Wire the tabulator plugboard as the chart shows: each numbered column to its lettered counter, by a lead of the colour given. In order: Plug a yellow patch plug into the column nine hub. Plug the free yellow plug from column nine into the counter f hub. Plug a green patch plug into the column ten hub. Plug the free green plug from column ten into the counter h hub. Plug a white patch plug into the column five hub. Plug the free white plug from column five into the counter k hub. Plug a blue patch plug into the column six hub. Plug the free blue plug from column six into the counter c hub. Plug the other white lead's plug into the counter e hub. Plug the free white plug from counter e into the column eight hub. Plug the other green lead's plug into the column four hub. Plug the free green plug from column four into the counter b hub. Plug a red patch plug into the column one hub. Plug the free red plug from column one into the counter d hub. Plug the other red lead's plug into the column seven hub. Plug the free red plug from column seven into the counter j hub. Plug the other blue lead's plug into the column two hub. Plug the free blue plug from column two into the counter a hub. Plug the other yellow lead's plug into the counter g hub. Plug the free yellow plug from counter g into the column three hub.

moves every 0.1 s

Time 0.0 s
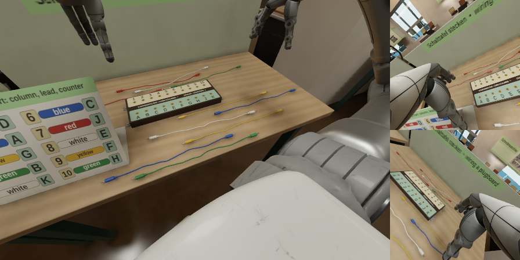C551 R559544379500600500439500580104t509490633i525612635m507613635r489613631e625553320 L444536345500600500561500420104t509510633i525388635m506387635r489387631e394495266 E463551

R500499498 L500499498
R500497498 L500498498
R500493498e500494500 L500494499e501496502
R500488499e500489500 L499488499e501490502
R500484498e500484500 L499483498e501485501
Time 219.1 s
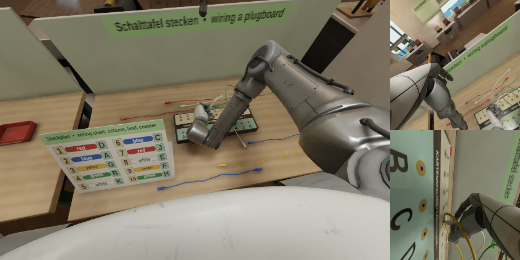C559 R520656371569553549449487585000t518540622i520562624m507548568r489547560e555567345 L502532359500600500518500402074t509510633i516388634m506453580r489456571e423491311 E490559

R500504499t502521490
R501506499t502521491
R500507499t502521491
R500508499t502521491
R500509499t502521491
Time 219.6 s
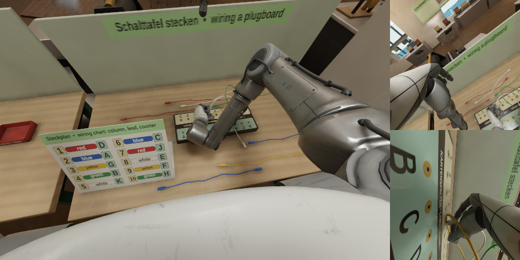C559 R520658371569553549449487585000t518540621i520562623m507548568r489547560e554569344 L502532359500600500518500402074t509510633i516388634m506453580r489456571e423491312 E490559

R501510499t502522491
Rt502522491
R500508499t502522491i503479488
R500505499t502521491
R501502499t502522491
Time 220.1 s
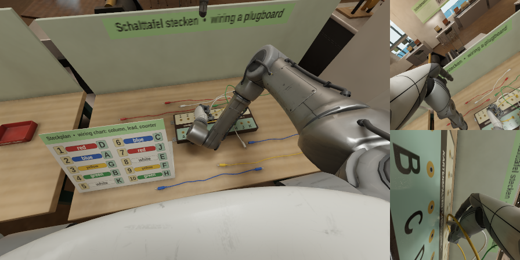C559 R520659371569553549449487585000t518540621i519562623m507548568r489547560e554569345 L502533360500600500518500402074t509510633i516388634m506453580r489456571e423491312 E490559

R501501499t502522491
R500501499t502522491
Rt502522491
Rt502522491
Rt502522491
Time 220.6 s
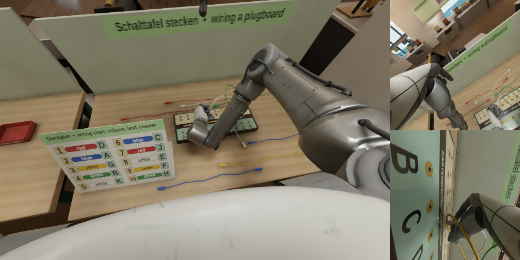C559 R520658371569553549449487585000t518540622i519562623m507548568r489547560e555569344 L502532359500600500518500402074t509510633i516388634m506453580r489456571e423491311 E490559

Rt502522491
Rt502522491
Rt502522491
R500499499t502522491
Rt502522491
Rt502522490
Rt502522490
R500499499t502522490
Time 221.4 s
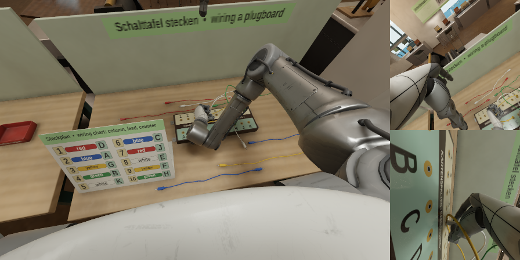C559 R520658371569553549449487585000t518540622i519562624m507548568r489547560e555569344 L502532359500600500518500402074t509510633i516388634m506453580r489456571e423491311 E490559

Rt502522490
Rt502522490
Rt502522491
Rt502522491
Rt502518493i504482490m500500501r500499501
Rt500506497i501494496m500499506r500498505
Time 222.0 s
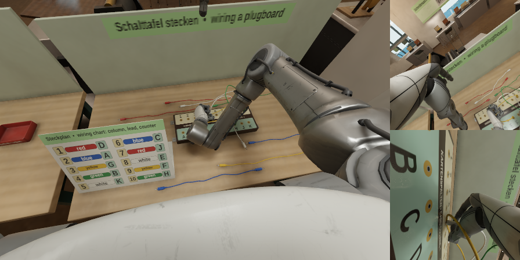C559 R520658371569553549449487585000t518540622i519562624m507548568r489546561e555568344 L502532359500600500518500402074t509510633i516388634m506453580r489456571e423491311 E490559

Rt499495500i500505500m499501508r500497508
Rt499492500i499508500m499499510r500499506
Rt499492501i499508501r500499506
Ri499504500
Rt500499500
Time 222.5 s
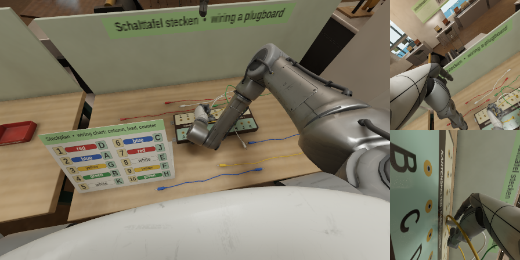C559 R520658371569553549449487585012t516531622i518571624m506547580r489543571e555569344 L502532359500600500518500402074t509510633i516388634m506453580r489456571e423491311 E490559

Ri500499500
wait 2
Rt500504500i500496500
Rt501505500i501495500
Ri501494500
Rt501505500i501494499
Rt501504500i500494499
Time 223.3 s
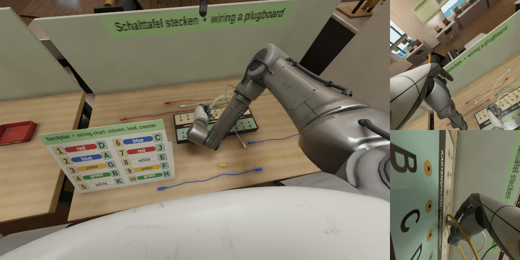C559 R520658371569553549449487585002t517537622i519565624m506546580r489543571e555569344 L502532359500600500518500402074t509510633i516388634m506453580r489456571e423491311 E490559

Rt501504500i500499499
Rt501506498i501494497r500500499
Rt501514495i502485493m500500497r500500497
Rt502521491i504478488
Rt502521491m500500496r500500497
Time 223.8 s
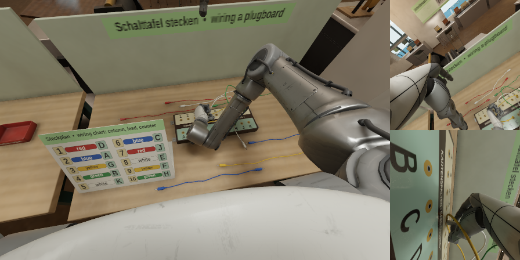C559 R520658371569553549449487585000t518539622i519562623m506546577r489543569e555569344 L502532359500600500518500402074t509510633i516388634m506453580r489456571e423491311 E490559

Rt502521491i504479488m500500497r500500497
Rt502521491i504479488m500500497r500500497
Rt502521491m500500497r500500497
Rt502521491m500500497r500501497
Rt502521491m500500497r500501497
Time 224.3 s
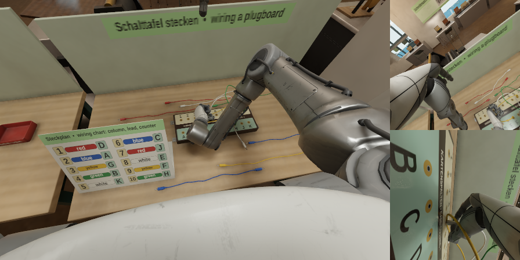C559 R521658371569553549449487585000t518540622i519562623m507547572r489544564e555569344 L502532359500600500518500402074t509510633i516388634m506453580r489456571e423491311 E490559

R500498499t502521491m500500497r500501497
R500496499t502521490m500501497r500501498
R499494499t502521490r500501499
R499492499t502521490m500502499r500502499
R499490499t502521491
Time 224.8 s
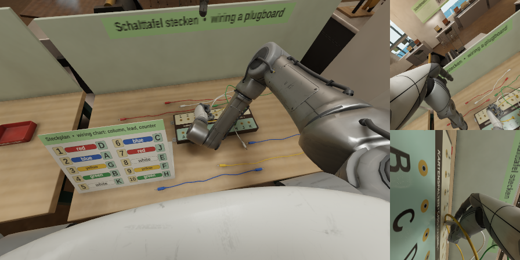C559 R520656370569553549449487585000t518540622i519562624m507548568r489546561e555567344 L502532359500600500518500402074t509510633i516388634m506453580r489456571e423491311 E490559

R500489499t502521491
R499488499t502522490
R499485499t503522490i504480488
R499481500t502522490e502486503
R500477499t502522490e502480504
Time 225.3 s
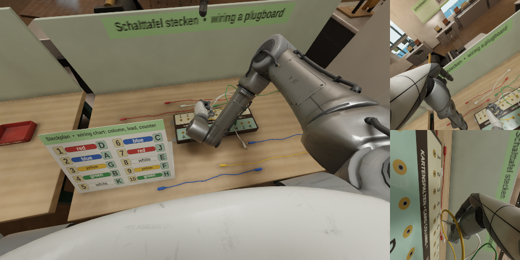C559 R520649371569553549449487585000t518540622i519561623m507549568r489547560e557562345 L502533359500600500518500402074t509510633i516388634m506453580r489456571e423491311 E490559

R500477499t502522490
R500485498t502522490
Rt502522490
R500499499t502522490
Rt502522490
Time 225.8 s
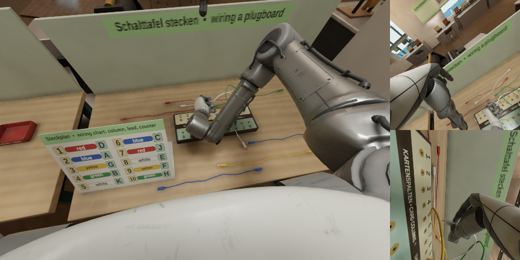C559 R520643371569553549449487585000t518540623i519561623m507549568r489547560e558557346 L502532359500600500518500402074t509510633i516388634m506453580r489456571e423491311 E490559

Rt502522490
Rt502522489
Rt502522489
Rt502522489
Rt502522489
Rt502522489
Rt502522489
Rt502522489
Rt502522489
Rt502522489
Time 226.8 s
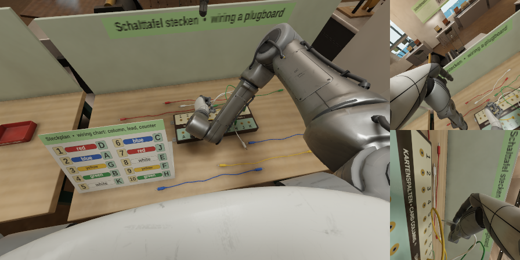C559 R520643371569553549449487585000t518540623i519561623m507549568r489547560e558557346 L502532359500600500518500402074t509510633i516388634m506453580r489456571e423491311 E490559

Rt502522489
Rt502522489
Rt502522489
Rt502522489
Rt502522489
Rt502522489
Rt502522489
Rt502522489
Rt502522489
Rt502522489
Rt502522489
Rt502522489
Rt502522489
Rt502522489
Rt503522489
R499503499499500498500t503522489
R498509499498500495500t503522489
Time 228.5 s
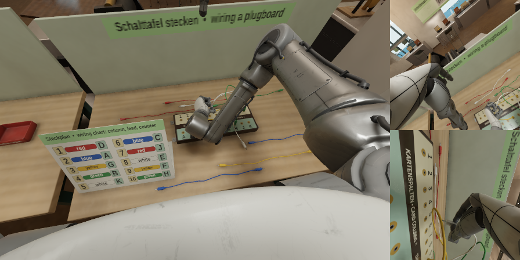C559 R520645371571552548449490586000t518540623i519561623m507549568r489547560e556559346 L502532359500600500518500402074t509510633i516388634m506453580r489456571e423491311 E490559

R498513499498500493500t503522489i504480489
R498514499498500493500t503522489
R498514500498500493500t503522489
R498515499498500493500t503522488
R498513499498500495500t503522488e488508498
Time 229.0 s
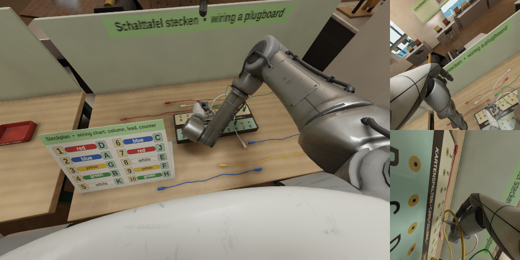C559 R520652371577544546449500586000t518540623i519561623m507549568r489547560e552564345 L502532359500600500518500402074t509510633i516388634m506453580r489456571e423491311 E490559

R499508499t502523489i504479487
R502504501t502523489
R509501504t503523489
R508499506t503523489
R499499507t503523489
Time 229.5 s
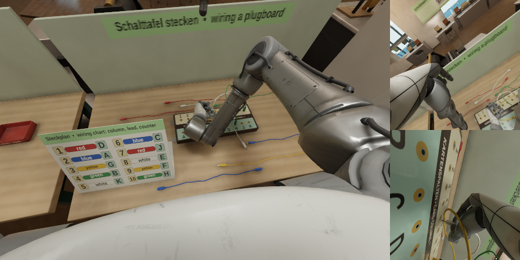C559 R522654373577544546449500586000t518540623i519561623m507549568r489547560e552564345 L502532359500600500518500402074t509510633i516388634m506453580r489456571e423491311 E490559

R491499504t503523489
R487499500t503523489
R488499496t503523489
R490499492t503523489
R494499489t503523489
